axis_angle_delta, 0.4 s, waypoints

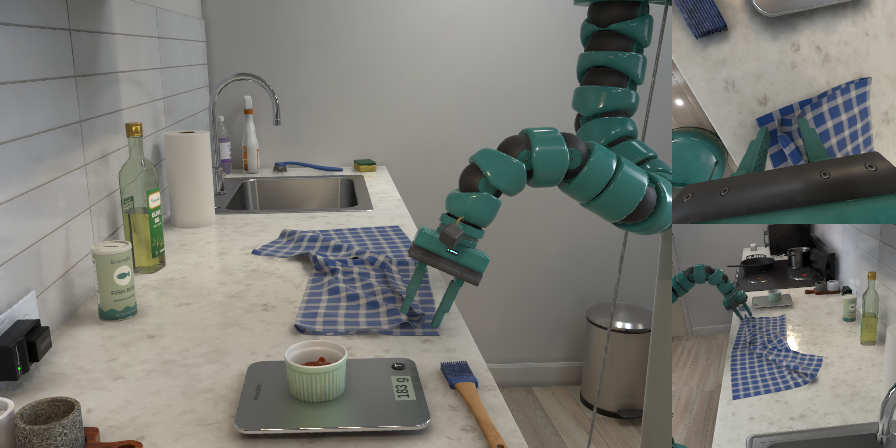R 582 -247 942, 35 -24 -91, 54 -74 40, 41. Camera 1352 334 1327, -69 -68 -25, -70 72 -2

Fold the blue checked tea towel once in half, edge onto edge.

position: -0.5 0.6 0.3; rotation: -0.40 -0.68 0.62 0.1
